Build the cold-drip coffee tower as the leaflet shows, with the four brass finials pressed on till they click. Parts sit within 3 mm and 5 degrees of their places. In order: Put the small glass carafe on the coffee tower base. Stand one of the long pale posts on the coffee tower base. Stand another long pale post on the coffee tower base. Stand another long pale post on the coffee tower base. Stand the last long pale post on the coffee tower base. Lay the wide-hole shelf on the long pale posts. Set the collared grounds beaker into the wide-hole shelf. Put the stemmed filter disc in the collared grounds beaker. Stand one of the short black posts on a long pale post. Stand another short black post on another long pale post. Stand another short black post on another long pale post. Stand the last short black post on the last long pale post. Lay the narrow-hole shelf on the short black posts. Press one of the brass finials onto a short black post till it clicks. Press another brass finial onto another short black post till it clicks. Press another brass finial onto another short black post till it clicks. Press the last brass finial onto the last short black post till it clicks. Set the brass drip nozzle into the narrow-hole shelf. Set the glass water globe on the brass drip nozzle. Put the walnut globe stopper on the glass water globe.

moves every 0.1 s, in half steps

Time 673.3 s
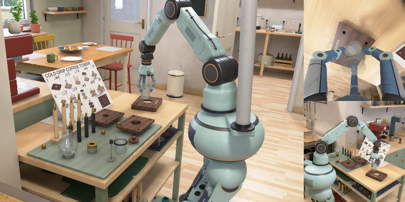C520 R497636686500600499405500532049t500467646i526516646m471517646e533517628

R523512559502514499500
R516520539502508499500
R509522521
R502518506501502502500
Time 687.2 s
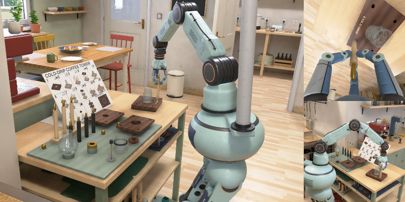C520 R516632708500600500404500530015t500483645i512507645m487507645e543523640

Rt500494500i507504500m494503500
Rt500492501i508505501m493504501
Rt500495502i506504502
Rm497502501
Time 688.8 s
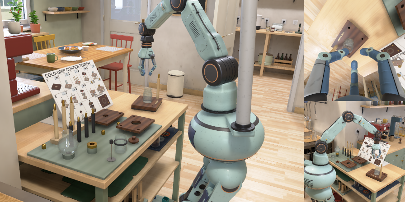C520 R494611681500600501400500507034t500475647i522513646m479512647e538506618

R434496417498480501500
R433496418498480501500
R433496418498480501500
R433496418498480501500
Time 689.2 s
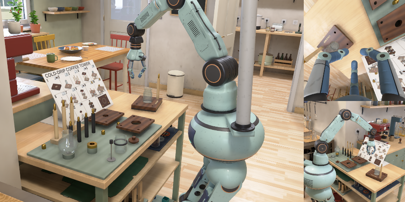C520 R479610663500600501400500492034t500475647i522513646m479512647e533504609

R433496418500480500500
R434496420500480500500
R434496420498480501500
R433496418497480500500
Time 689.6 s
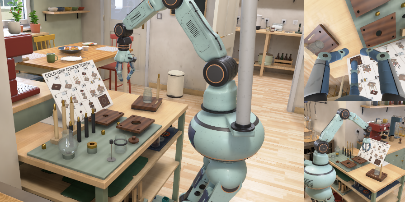C520 R465610645500600501403500477034t500475647i522513646m479512647e527504601

R433498418497480500500
R434498420498480501500
R436496418500480500500
R436496418500480500500
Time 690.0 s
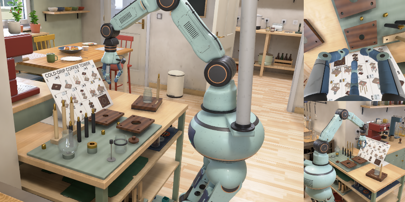C520 R451609627501600500407501462034t500475647i522513646m479512647e521506594

R433498418498480501500
R433498418498480501500
R432496416498480501500
R433496418498480501500
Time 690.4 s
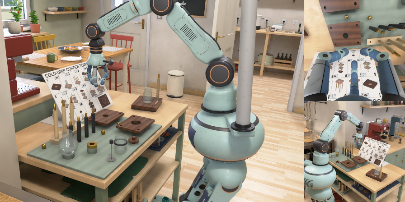C520 R436608608501600500414501449034t500475647i522513646m479512647e513511588

R433496418498480501500
R434498420500480500500
R437498423501480502500
R443498430500482503500
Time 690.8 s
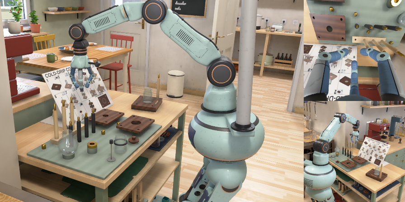C520 R422607591501600501423501436034t500475647i522513646m479512647e504520580

R452502441498486501500
R463510455498490501500
R477514472498492501500
R491516489
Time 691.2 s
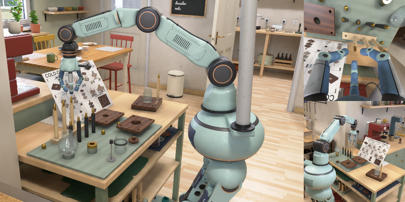C520 R414609580500600500429500430034t500475647i522513646m479512647e499527576

R499514498
R500508500
R500504500
hold
